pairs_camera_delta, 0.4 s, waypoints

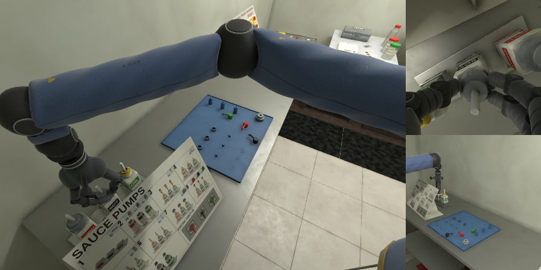R -325 188 625, 0 67 74, -90 33 -30, 38, tips 0 -30 177, 15 30 177, -15 32 178. Base. Camera 729, 1 -67 -74

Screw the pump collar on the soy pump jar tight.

position x=+0 y=+1 z=+0 rotation rx=+0.1 ry=+29.5 rz=+32.9 grip=-15 thumb thumb_x=+0 thumb_y=+11 thumb_z=-3 index index_x=+0 index_y=-7 index_z=-2 middle middle_x=+0 middle_y=-12 middle_z=-4 | base forward=+0 left=+0 turn_left=+0.0
